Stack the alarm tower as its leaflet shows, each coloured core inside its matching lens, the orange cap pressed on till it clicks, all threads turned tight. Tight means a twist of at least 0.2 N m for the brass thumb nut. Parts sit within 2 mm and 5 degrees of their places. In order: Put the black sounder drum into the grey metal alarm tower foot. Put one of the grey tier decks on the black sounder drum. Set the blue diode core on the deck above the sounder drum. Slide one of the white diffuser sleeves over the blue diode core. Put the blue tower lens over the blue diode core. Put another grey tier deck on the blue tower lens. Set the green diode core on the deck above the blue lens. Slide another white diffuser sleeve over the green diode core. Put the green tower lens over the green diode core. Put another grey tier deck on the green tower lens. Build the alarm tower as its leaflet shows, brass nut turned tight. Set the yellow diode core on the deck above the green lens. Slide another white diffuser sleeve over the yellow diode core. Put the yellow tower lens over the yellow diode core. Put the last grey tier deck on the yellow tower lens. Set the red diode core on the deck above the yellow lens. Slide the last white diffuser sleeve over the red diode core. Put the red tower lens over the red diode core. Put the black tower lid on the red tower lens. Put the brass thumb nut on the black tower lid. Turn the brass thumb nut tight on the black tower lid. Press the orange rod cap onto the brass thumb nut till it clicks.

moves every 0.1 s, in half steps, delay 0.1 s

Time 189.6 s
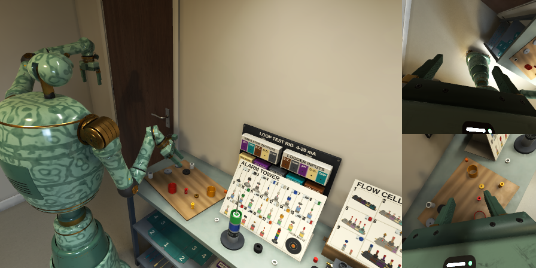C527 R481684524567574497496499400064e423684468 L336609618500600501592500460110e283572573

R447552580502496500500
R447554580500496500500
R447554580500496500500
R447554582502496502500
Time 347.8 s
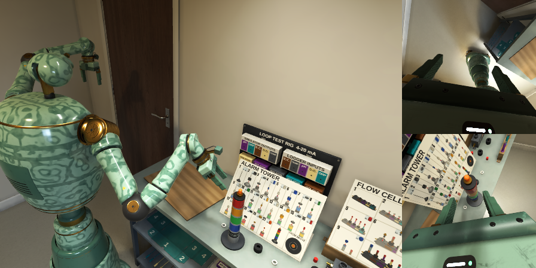C527 R527652443567574491486500401060e449652405 L336609618500600501592500460110e283572573

R464486504
R486494503
R496498500
hold
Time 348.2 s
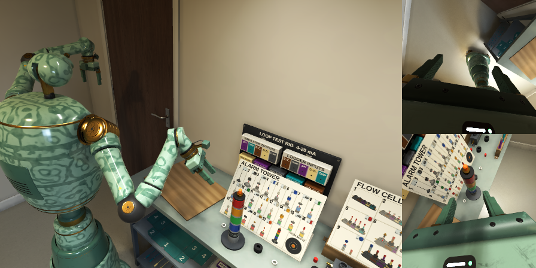C527 R518648445567574491486500401060e448650402 L336609618500600501592500460110e283572573

hold
hold
hold
hold
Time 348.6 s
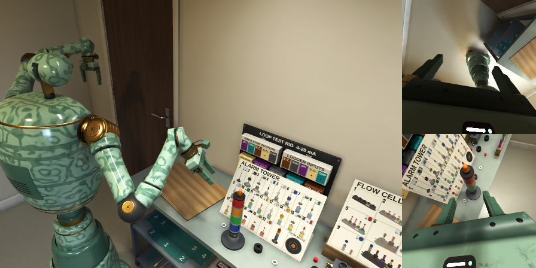C527 R518648445567574491486500401060e448650401 L336609618500600501592500460110e283572573

hold
hold
hold
hold
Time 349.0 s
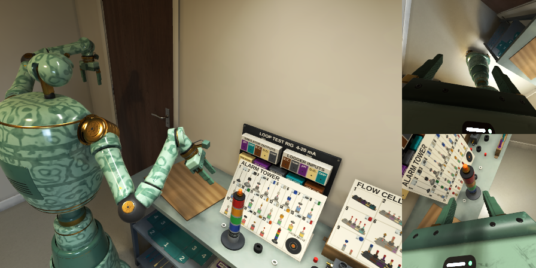C527 R518648445567574491486500401060e448650401 L336609618500600501592500460110e283572573

done
